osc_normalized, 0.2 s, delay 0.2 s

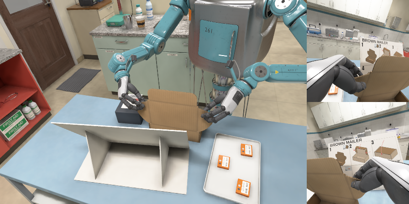R 626 -32 167, -23 75 -62, 96 29 0, 1, tips 15 37 125, 21 52 126, 4 53 126. L 522 198 167, 41 -67 -62, -85 -52 0, 15, tips 15 -28 125, 21 -60 126, 4 -58 126. Base. Camera 1012 478 676, -52 -59 -62, -69 72 -11

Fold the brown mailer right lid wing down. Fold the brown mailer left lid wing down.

[0.000, 0.000, 0.000, 0.000, 0.000, 0.000, 1.00, 0.009, 0.050, -0.018, -0.001, -0.029, -0.017, 0.000, -0.017, -0.010, 0.000, 0.000, 0.000, 0.000, 0.000, 0.000, 1.00, 0.001, -0.022, 0.000, 0.000, 0.009, -0.002, 0.000, 0.009, -0.003, 0.000, 0.000, 0.000]
